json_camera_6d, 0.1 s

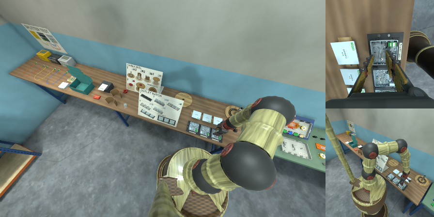R 504 217 1018, 3 43 90, -34 85 -39, 39. Base. Camera 1883, 0 -50 -87
{"arm": {"position": [0.504, 0.217, 1.018], "rotation": [0.940, 0.294, -0.175, -0.340, 0.854, -0.394], "gripper": 0.039}, "base": [0.000, 0.000, 0.000]}

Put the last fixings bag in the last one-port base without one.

{"arm": {"position": [0.504, 0.217, 1.019], "rotation": [0.940, 0.293, -0.175, -0.340, 0.855, -0.392], "gripper": 0.041}, "base": [0.000, 0.000, 0.000]}
